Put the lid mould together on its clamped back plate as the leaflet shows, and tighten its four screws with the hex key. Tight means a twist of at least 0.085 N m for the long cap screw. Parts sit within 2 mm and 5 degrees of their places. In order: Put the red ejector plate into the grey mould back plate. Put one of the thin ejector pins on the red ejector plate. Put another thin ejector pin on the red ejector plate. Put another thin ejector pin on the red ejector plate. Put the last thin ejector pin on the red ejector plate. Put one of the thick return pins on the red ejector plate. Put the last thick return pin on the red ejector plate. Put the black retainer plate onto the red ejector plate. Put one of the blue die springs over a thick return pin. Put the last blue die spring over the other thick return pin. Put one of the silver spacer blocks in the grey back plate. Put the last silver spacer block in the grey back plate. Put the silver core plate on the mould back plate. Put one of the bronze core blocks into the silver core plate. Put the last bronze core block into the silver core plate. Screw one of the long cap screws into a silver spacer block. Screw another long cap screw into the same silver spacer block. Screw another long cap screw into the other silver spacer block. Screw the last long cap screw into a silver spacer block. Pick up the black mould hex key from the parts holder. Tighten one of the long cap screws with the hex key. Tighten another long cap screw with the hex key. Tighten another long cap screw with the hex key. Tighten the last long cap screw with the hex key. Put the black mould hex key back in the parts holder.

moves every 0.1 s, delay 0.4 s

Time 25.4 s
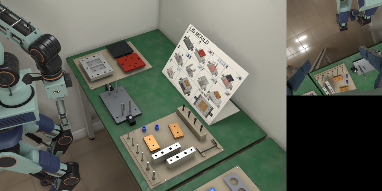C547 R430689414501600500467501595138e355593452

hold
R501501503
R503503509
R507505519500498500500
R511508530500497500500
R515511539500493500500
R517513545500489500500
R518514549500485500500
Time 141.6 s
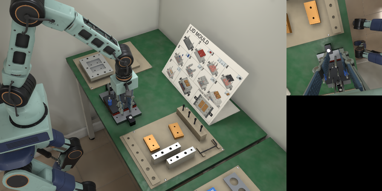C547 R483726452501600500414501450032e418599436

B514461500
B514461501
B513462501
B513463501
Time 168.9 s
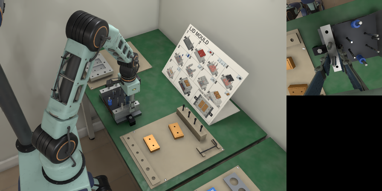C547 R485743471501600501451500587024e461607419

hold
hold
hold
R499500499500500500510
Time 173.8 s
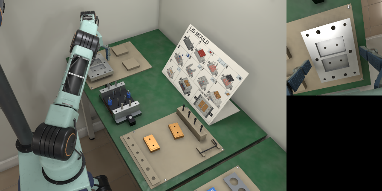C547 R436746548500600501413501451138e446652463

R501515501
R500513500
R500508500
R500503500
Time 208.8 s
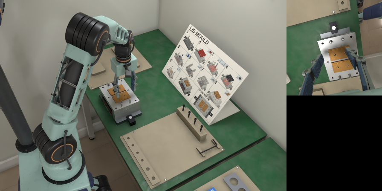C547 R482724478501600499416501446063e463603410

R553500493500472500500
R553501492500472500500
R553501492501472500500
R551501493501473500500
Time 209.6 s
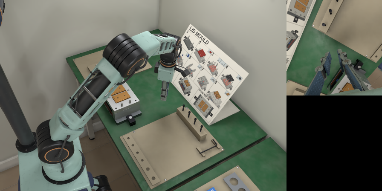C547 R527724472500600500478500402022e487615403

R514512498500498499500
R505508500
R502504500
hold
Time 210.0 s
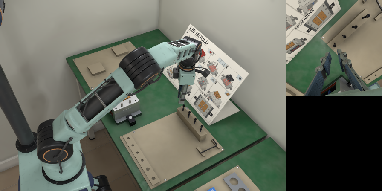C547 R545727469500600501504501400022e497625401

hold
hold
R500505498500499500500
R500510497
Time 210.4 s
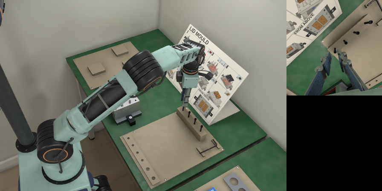C547 R547730469500600501505501400022e499628402

R500512498499500500500
R499510499
R499506500
hold
hold
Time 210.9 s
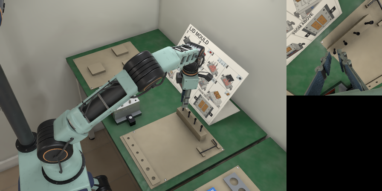C547 R547732468500600501506501400022e500629402

R501499500500500500478
hold
R501500500
hold
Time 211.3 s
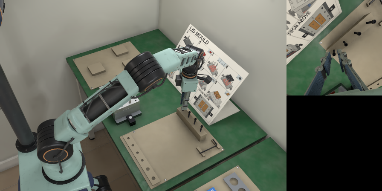C547 R547735468500600500505500400022e500630403

hold
hold
R500500500
R500496500
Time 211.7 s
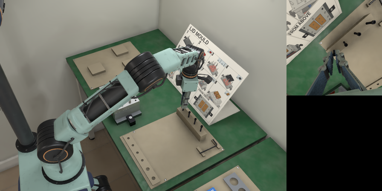C547 R548735468500600500505500400009e500630403

R500490500
R500480500
R500471500
R500463501
R500460501
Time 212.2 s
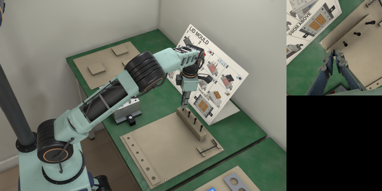C547 R548734468500600500505500400009e500630402

R500463501500499500500
R497470502500497500500
R488480507500493500500
R478487512500489500500
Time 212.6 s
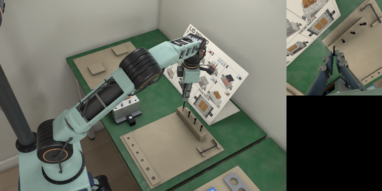C547 R548720468501600501505500400009e497625401

R466492518499483500500
R458497523499477501500
R454499526500474501500
R455500525500473501500
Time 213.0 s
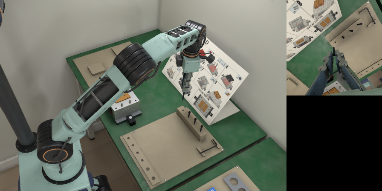C547 R544708470501600501513501401009e493621400

R455500524500473500500
R454500525500473500500
R454500525500474501500
R455500525500474501500
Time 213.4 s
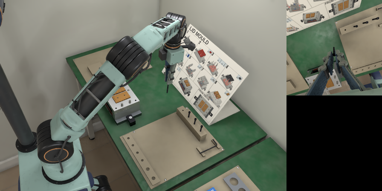C547 R526707480501600500546500411009e489617403

R455500525501474501500
R454500525501474500500
R457500524500476500500
R460502522500478501500
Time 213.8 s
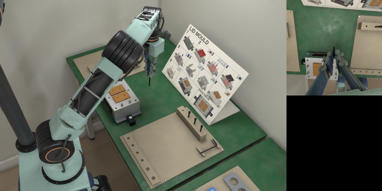C547 R506707491501600500577499437009e485616408

R466504519501484501500
R473506515501491500500
R484511509500495500500
R493516504
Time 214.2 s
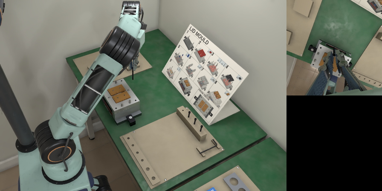C547 R486707501501600500596499471009e483617415

R498514501
R500509500
R500504500
hold
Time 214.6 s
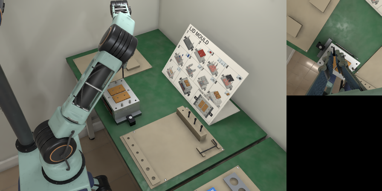C547 R476711507501600500599499484009e481620421

hold
hold
hold
R499500499
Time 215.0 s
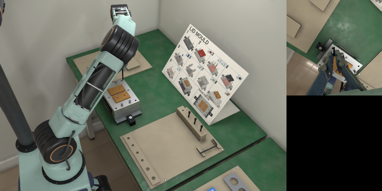C547 R476715507500600500599500484009e482622423

R497500499
R495500499
R495500499
hold
R500502500
R500504500
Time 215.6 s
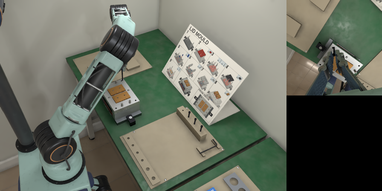C547 R475715507500600500599500484009e481621422

R500505500
R500505500
R500505500
R500505500
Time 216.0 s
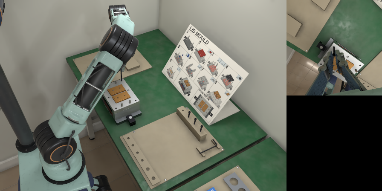C547 R474715507500600500599500484009e481621422

R500505500
R500505500
R500505500
R500506500
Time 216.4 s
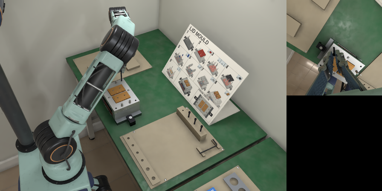C547 R474717507500600500599500484009e482622423

R500505500
R500505500
R500505500
R500506500
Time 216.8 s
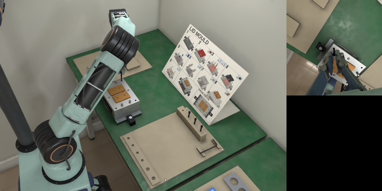C547 R474720507500600500599500484009e482622423

R500506500
R500505500
R500505500
R500505500
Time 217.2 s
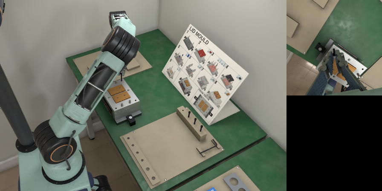C547 R474722507500600500599500484009e482623424

R500505500
R500505500
R500505500
R500505500
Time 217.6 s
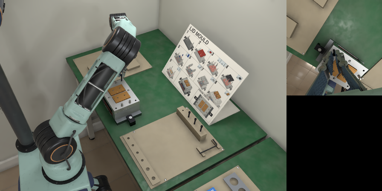C547 R474724507500600500599500484009e483624425

R499505500
R499506500
R500506500
R501505500
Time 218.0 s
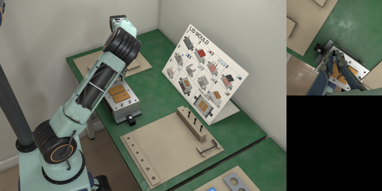C547 R474727507500600500599500484009e483625425

R500505500
R500505500
R500505500
R500505499
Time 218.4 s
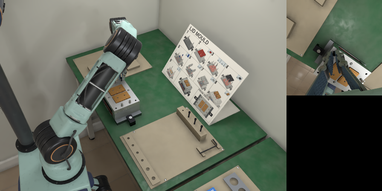C547 R474729507500600500599500484009e484626426

R500505499
R500500500
hold
hold
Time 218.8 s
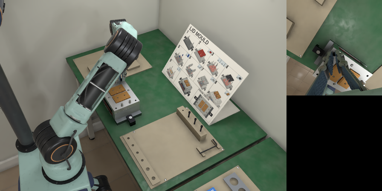C547 R474731507500600500599500484009e484627427

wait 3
R501500499500525500500
R501500499500550499500
R501500499499559499500
R501500499499559499500
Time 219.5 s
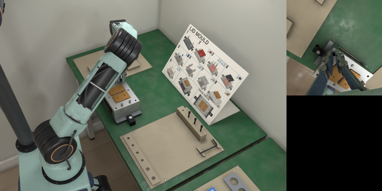C547 R474732507500600500599500484009e484627427

R501500499499559498500
R501500499498559498500
R501500499498559499500
R502500499499560499500
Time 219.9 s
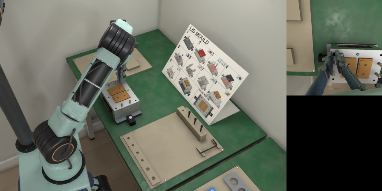C547 R474732507500600500565500424009e479624428

R502500498499559498500
R502500498499560498500
R502500498499559499500
R502500498499560499500
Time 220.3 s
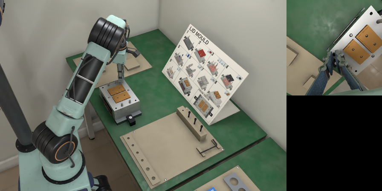C547 R474732507500600499482499402009e472620430

R502500498498559499500
R501501498498559499500
R501501498498559499500
R501501498499560499500
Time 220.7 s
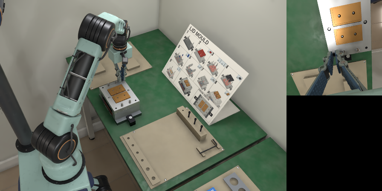C547 R474732507499600500411499454009e465618432

R501501498499559499500
R501501498499558499500
R501501498498559499500
R501501498498559499500
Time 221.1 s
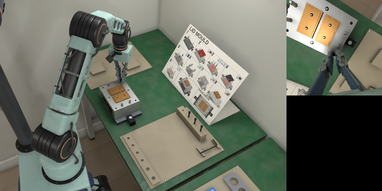C547 R474732507498600500409498541009e458616435

R501501498498559499500
R501501499499559498500
R501501499499560498500
R502500499499560499500
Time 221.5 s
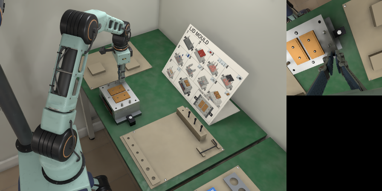C547 R474732507498600501475499597009e451615436

R502500499499559499500
R502500499499559499500
R502500499499559498500
R502500499499556498500
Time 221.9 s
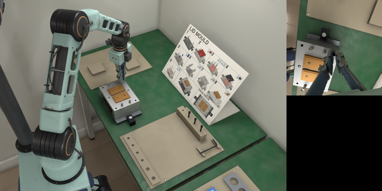C547 R474732507499600501560500580009e444615438

R502500499499535499500
R502500499500513499500
hold
hold
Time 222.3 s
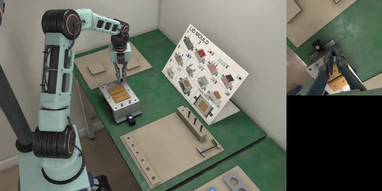C547 R474732507500600501600500505009e437617441

R500500500500500500500
hold
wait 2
R500500500500500500510
R500500500500500500507
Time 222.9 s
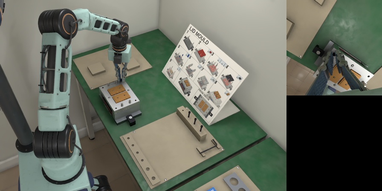C547 R473732507500600501599500483009e434617442

hold
hold
R500500500
R501496500500499500500
R503490499
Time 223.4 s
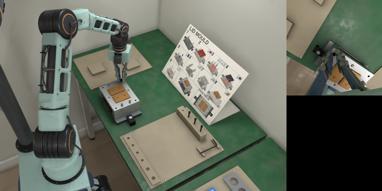C547 R473732507500600501598500483016e434617442

R506485497499499499500
R510484494499498499500
R519488488500490500500
R532492481500479501500
R539497476500466501500
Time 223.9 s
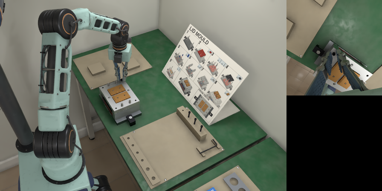C547 R474730507500600501599500484016e434617441

R541499475500456501500
R541500474500451501500
R542500474500449501500
R541500475500450500500
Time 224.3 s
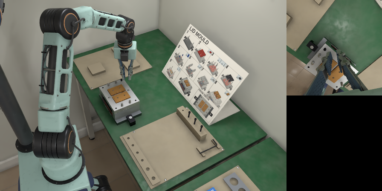C547 R483725501501600501600499500016e439614437

R541500475500450500500
R541500475500450500500
R541500474500449500500
R541500474500449500500
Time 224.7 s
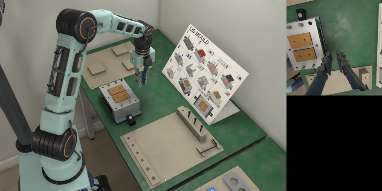C547 R501724490499600500576500565016e452612431

R541500475500450500500
R542501475500450500500
R541501475501450500500
R540501476501455500500
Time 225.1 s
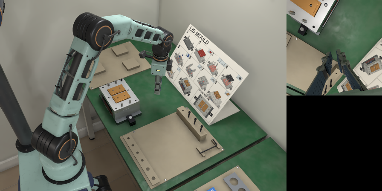C547 R519724479500600500510500600016e465612425

R537503477500463500500
R531507481500474500500
R524511485500487500500
R514511491500495499500
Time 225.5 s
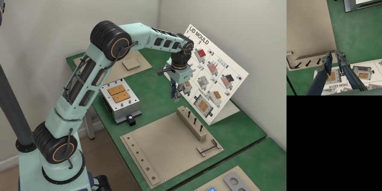C547 R538724468500600500438500578016e478615418

R506510496
R501505499
R501502500
hold
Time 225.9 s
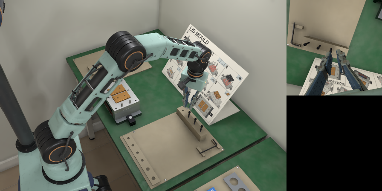C547 R552727459500600500412500548016e488621413

hold
R499505499501500500506
R498511499
R499512500
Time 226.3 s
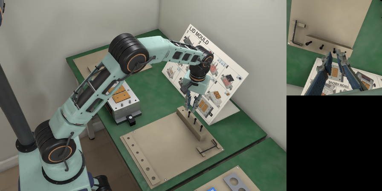C547 R554730458500600500412500547016e489622413

R499510501
R500505500
hold
hold
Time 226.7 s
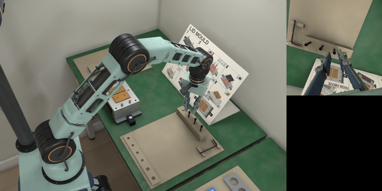C547 R553732458500600501412500547022e489622413

hold
R500500500500501500478
hold
R500500500500500500500
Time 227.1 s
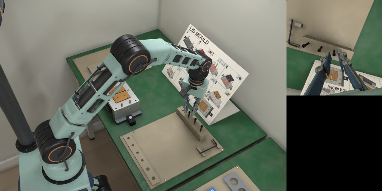C547 R553735458501600501412500547022e490623413

hold
hold
hold
R500497500
R500493500
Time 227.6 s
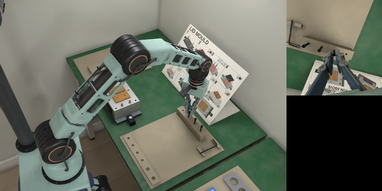C547 R553735458501600501412500547010e490623413

R500484500
R500473500
R500464500
R501459501
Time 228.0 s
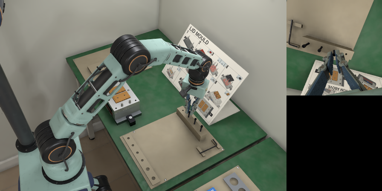C547 R553734458500600501412500547009e490623413

R500460501500498500500
R497467502500496500500
R488478504500490501500
R476486509500481501500
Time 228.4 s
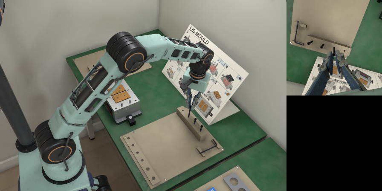C547 R553724458501600501412500547009e487619411

R465492513500470500500
R456496517499458500500
R454499517499452501500
R454500517500450502500
